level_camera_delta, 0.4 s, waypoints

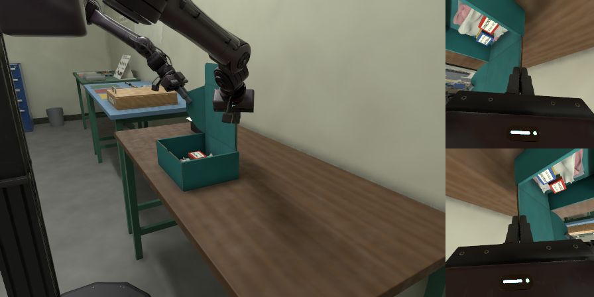R 39 217 896, 9 71 70, -99 0 12, 3. L -134 217 1215, 64 71 -30, 43 0 90, 3. Base. Camera 446, 0 33 94, 100 0 0

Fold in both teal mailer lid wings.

R484500504501525501502 L494500484500475500502 B500500500
